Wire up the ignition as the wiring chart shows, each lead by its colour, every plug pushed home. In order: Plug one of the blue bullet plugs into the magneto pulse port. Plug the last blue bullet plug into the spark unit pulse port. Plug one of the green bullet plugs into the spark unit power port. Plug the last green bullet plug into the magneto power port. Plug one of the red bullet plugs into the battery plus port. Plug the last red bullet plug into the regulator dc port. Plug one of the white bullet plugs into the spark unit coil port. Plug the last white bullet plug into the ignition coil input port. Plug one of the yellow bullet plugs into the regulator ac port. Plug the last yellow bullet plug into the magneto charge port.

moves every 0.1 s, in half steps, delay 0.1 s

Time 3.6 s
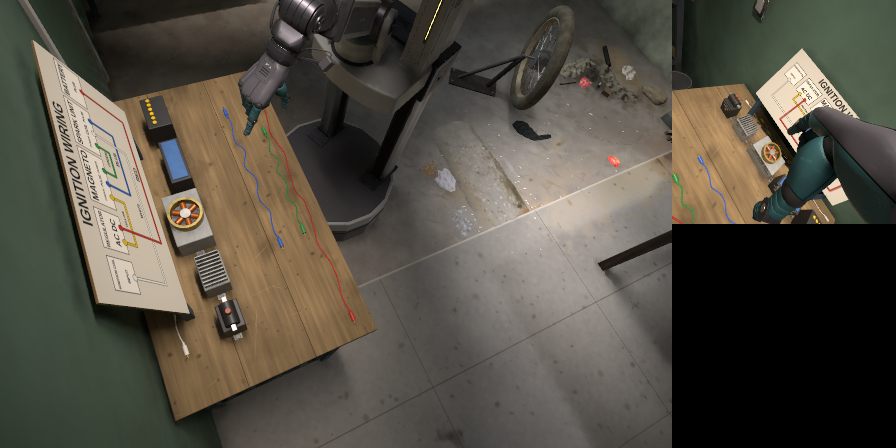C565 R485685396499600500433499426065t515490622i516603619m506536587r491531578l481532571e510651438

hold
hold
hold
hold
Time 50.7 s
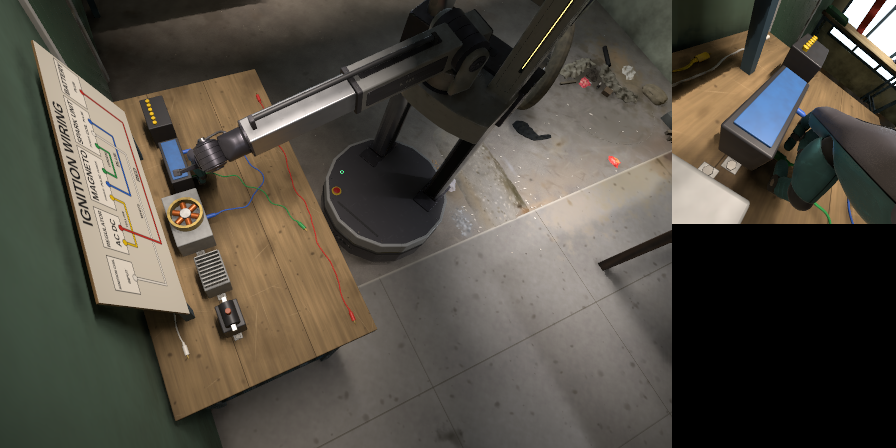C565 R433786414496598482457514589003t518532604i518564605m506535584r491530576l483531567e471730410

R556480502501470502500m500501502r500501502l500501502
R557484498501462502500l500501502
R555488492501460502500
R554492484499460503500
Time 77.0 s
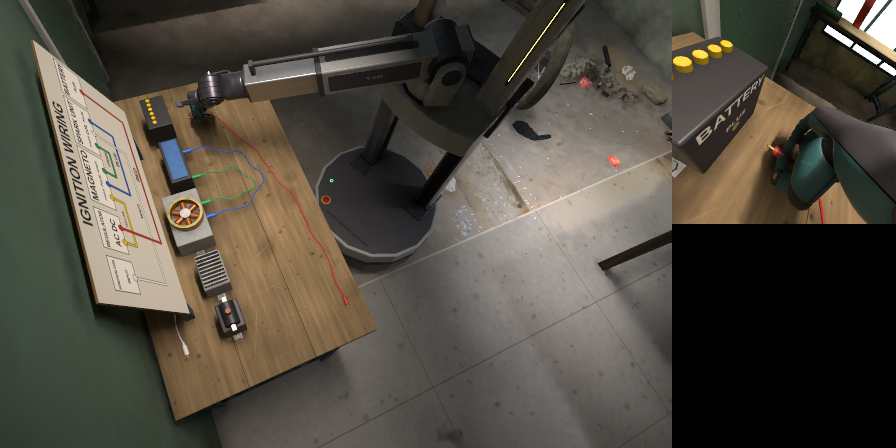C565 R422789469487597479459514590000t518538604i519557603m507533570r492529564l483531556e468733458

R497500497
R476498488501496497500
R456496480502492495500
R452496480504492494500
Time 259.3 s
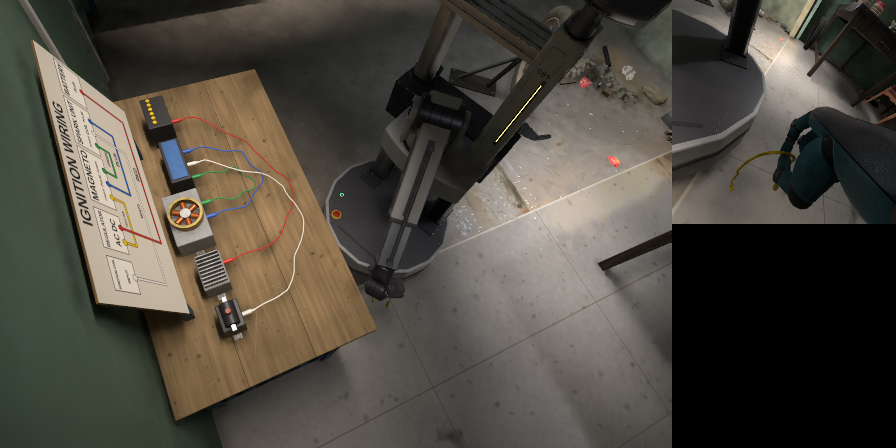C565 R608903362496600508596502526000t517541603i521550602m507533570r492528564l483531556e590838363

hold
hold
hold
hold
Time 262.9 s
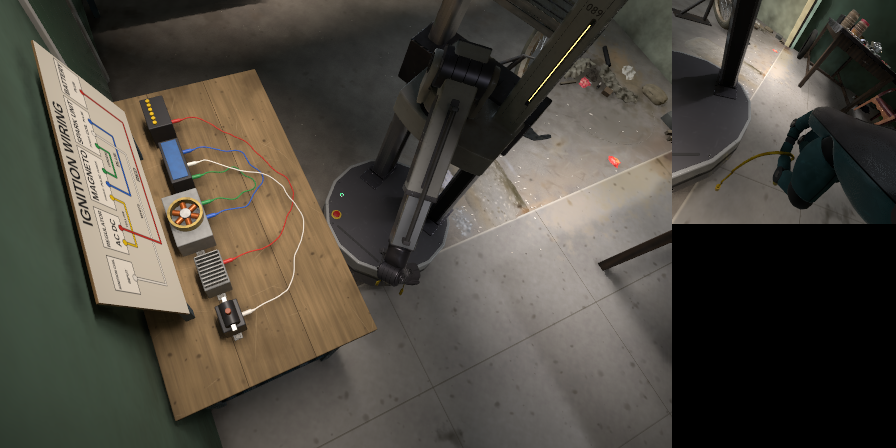C565 R608856362496600508596502526000t517541603i521550602m507533570r492528564l483531556e590791363

hold
R503474486501512502500
R504444471501524502500
R505422462500534500500
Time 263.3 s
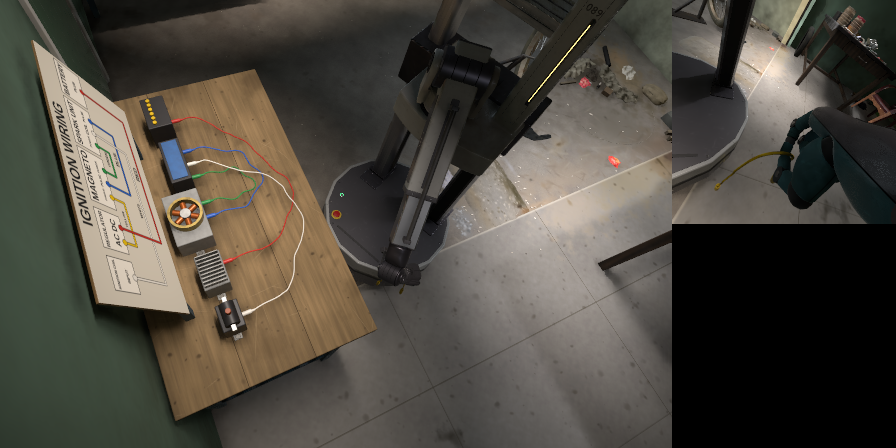C565 R608854361496600508597502523000t517541603i521550602m507533570r492528564l483531556e590789363

R504414455500538500500
R506408453500540500500
R506408453500540500500
R506408453500540500500
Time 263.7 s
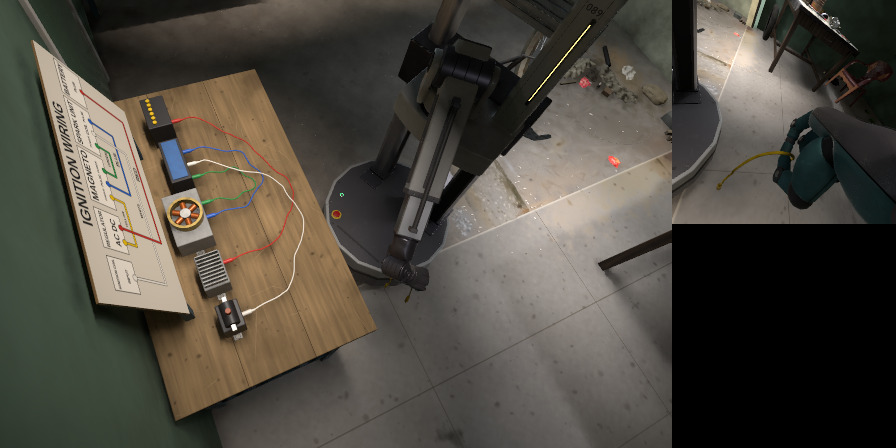C565 R609835353497600509600503498000t517541603i521550602m507533570r492528564l483531556e589773362

R506408453500540500500
R507408452500540500500
R507408452501540502500
R506408453501540502500
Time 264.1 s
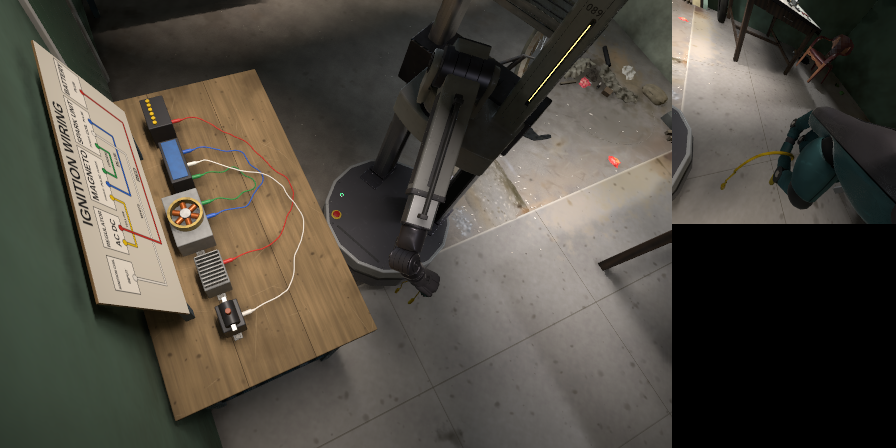C565 R611813343500600510594503466000t517541603i521550602m507533570r492528564l483531556e590755362

R506408453500542500500
R506408453500542500500
R504408454498540501500
R498410449498538501500
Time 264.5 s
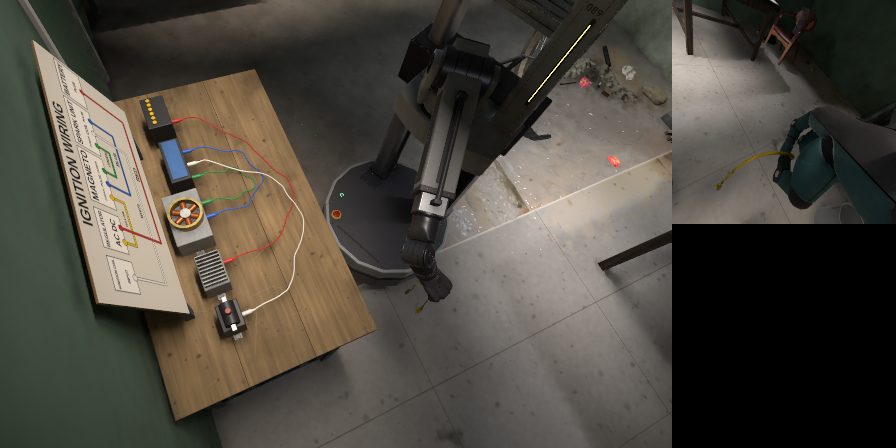C565 R612793333502599510580504440000t517541603i521550602m507533570r492528564l483531556e593738362

R490412446500538500500
R480412448500538500500
R473412452500538500500
R471410458500538500500
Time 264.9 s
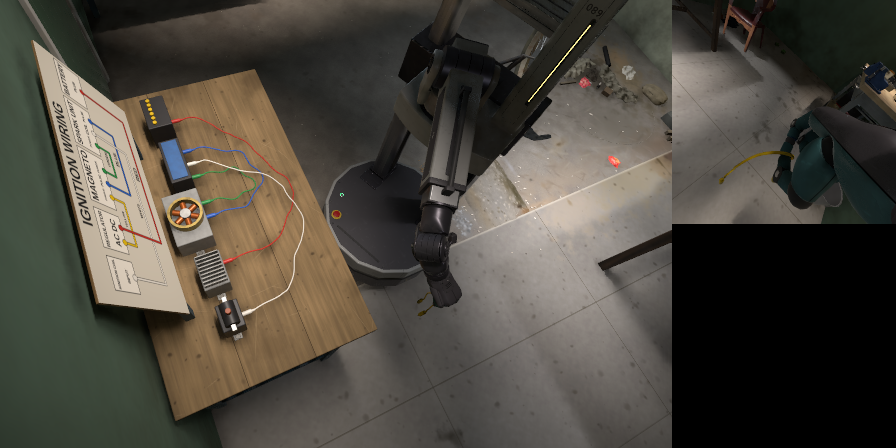C565 R609773324504600509561504421000t517541603i521550602m507533570r492528564l483531556e594722360

R471408462500538500500
R470408466498538501500
R470410473499538503500
R473414480501536502500
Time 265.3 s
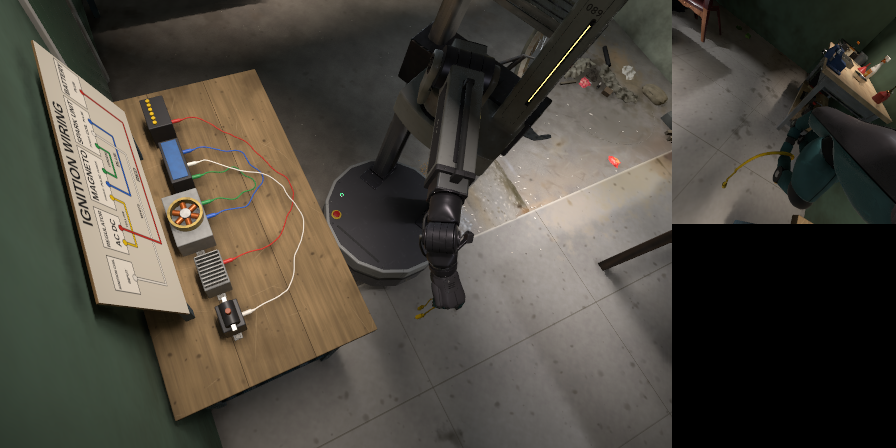C565 R604753317507600506537503407000t517541603i521550602m507533570r492528564l483531556e593707358

R476418483500532500500
R479422489500532500500
R478422493501532502500
R480420497501534502500
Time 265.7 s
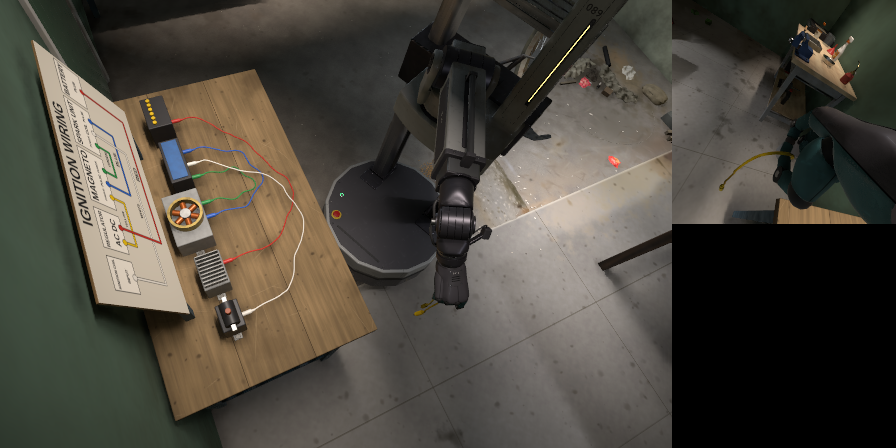C565 R599737314508600505517503402000t517541603i521550602m507533570r492528564l483531556e593692359

R477422502500534500500
R466430507500536500500
R452442510501536502500
R438464511501536502500
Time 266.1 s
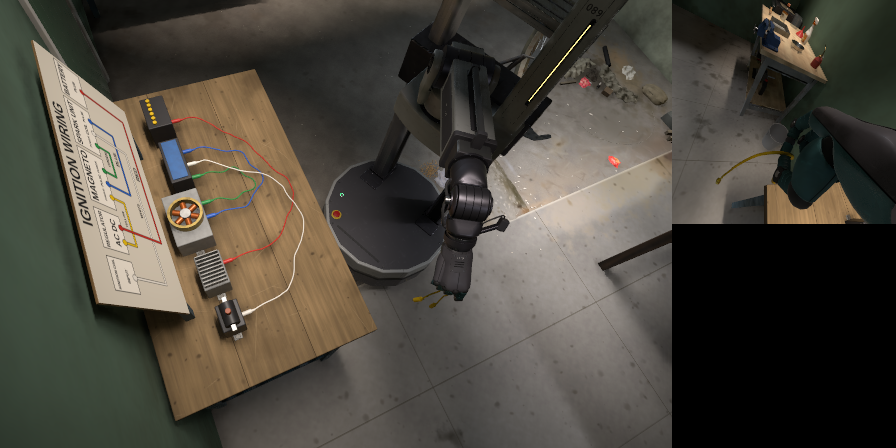C565 R593719316509600502489503401000t517541603i521550602m507533570r492528564l483531556e594678361

R425482511500536500500
R417496512502536499500
R415502513503536501500
R416504515501534502500
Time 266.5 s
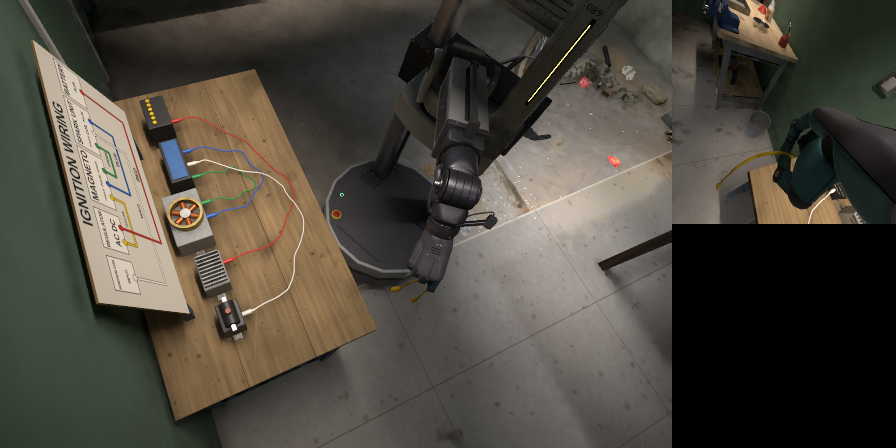C565 R577714319510599500463504407000t517541603i521550602m507533570r492528564l483531556e588674364

R418506514501534502500
R416508504501532502500
R414514494501530502500
R419518490501528502500
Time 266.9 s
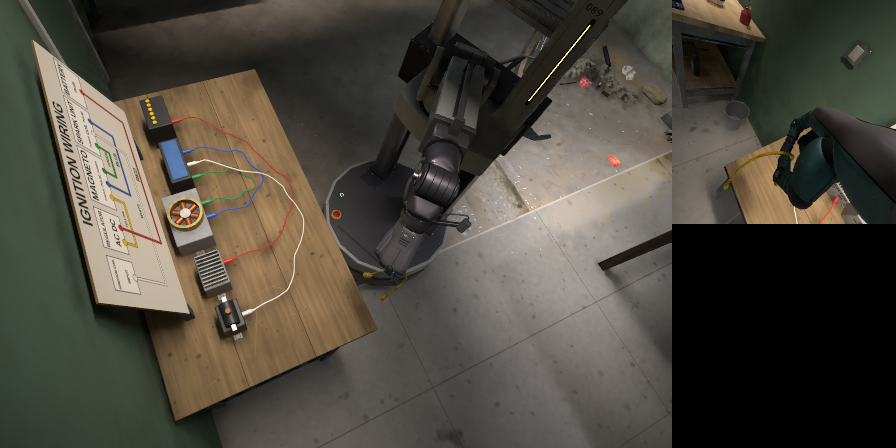C565 R559715321510600498442504418000t517541603i521550602m507533570r492528564l483531556e579674365

R425522488501526502500
R430524490501522502500
R435526493501518502500
R443526496501514502500
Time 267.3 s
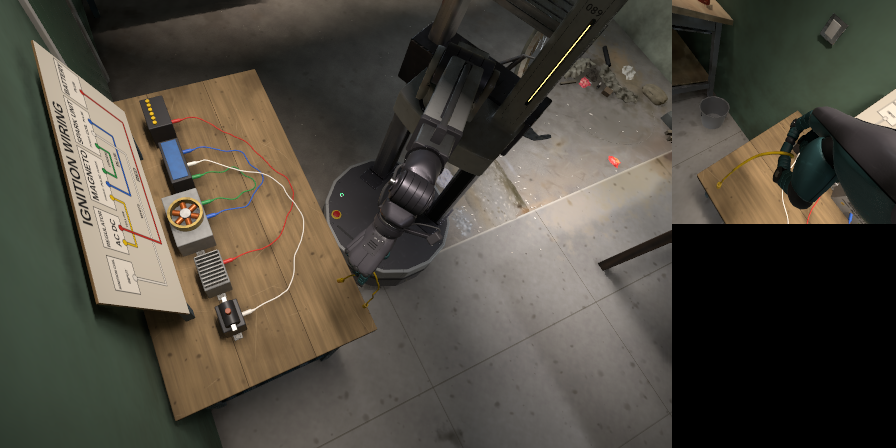C565 R544718320509600496429504430000t517541603i521550602m507533570r492528564l483531556e570676361

R451524500501512502500
R455522506501508502500
R457524512503504501500
R458526520
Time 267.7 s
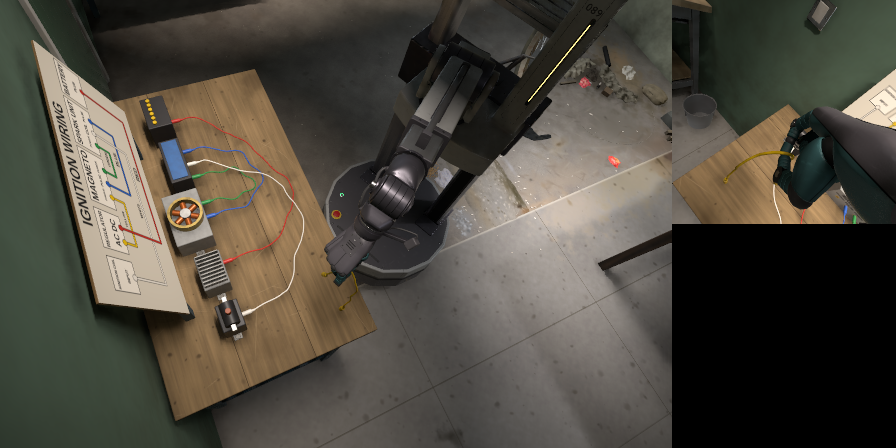C565 R534723321508600496424504435000t517541603i521550602m507533570r492528564l483531556e562679361

R461526526502498499500
R460528535502494499500
R457530540503492501500
R453534546503490501500
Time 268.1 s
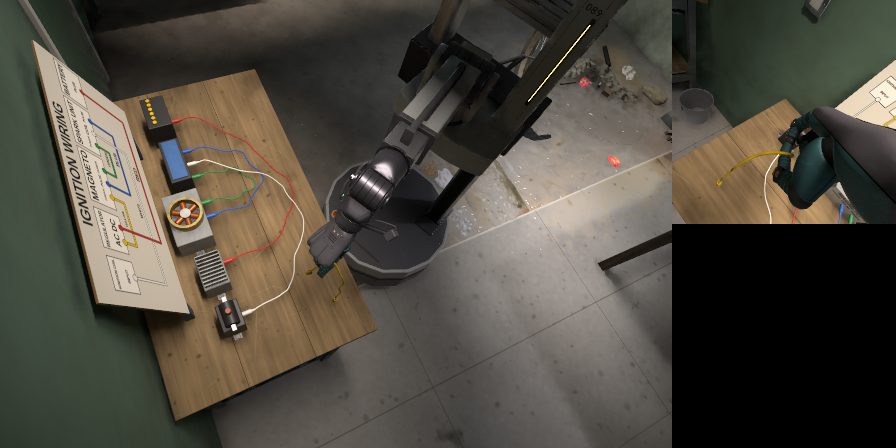C565 R525728328509600497426505433000t517541603i521550602m507533570r492528564l483531556e555683365

R451538551503488501500
R449540552503486501500
R449542552503482501500
R448544550503480501500
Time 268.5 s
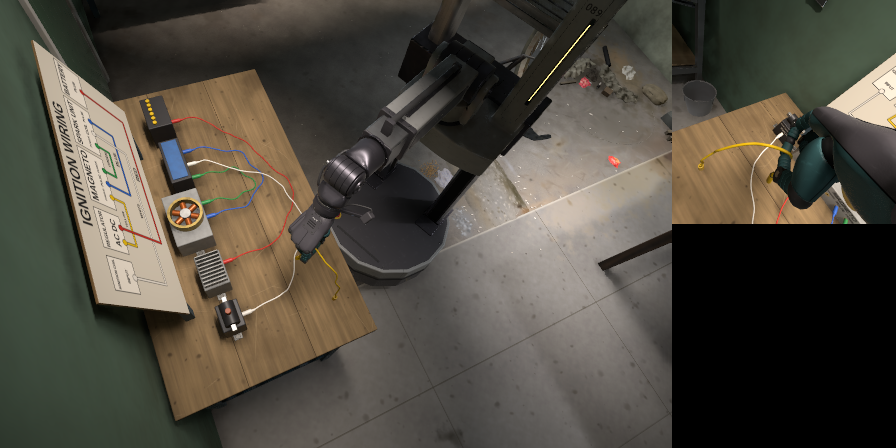C565 R516734338508600499431505428000t517541603i521550602m507533570r492528564l483531556e546688375

R448546550503480501500
R449546547502480499500
R449546547502480499500
R448546548503480501500
